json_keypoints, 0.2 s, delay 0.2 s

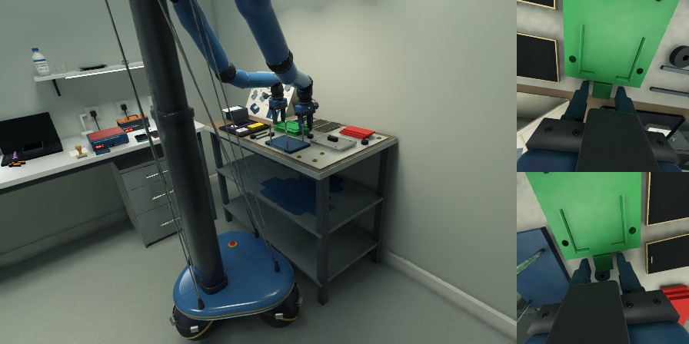R 541 33 830, 0 0 -100, 100 0 0, 46. L 541 244 830, -1 0 -100, -100 0 1, 46. Base. Camera -430 -992 1296, 49 75 -44, 81 -58 -10
{"right": {"points": [541.0, 33.1, 949.7, 508.1, 33.3, 829.6, 574.2, 33.1, 829.7]}, "left": {"points": [541.3, 244.0, 949.7, 507.5, 244.5, 829.9, 573.6, 244.2, 829.5]}, "base": [0.0, 0.0, 0.000]}

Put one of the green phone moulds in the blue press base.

{"right": {"points": [541.1, 33.1, 950.3, 522.4, 33.3, 830.2, 560.5, 33.3, 830.3]}, "left": {"points": [541.6, 244.2, 950.4, 521.9, 244.4, 830.5, 560.0, 244.6, 830.3]}}
